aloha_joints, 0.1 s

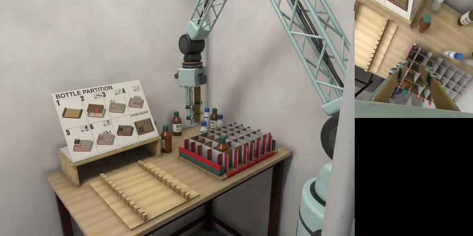R joints 4 30 111 0 40 -24, 714 -47 211, -2 0 -100, 35 -94 -1, 48. Torso joints 147. Camera -199 757 620, 75 -58 -31, -62 -78 -4
[0.067, 0.521, 1.939, -0.005, 0.704, -0.417, 0.27, 0.147]

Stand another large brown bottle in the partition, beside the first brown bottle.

[0.045, 0.576, 1.822, -0.002, 0.746, -0.537, 0.27, 0.147]
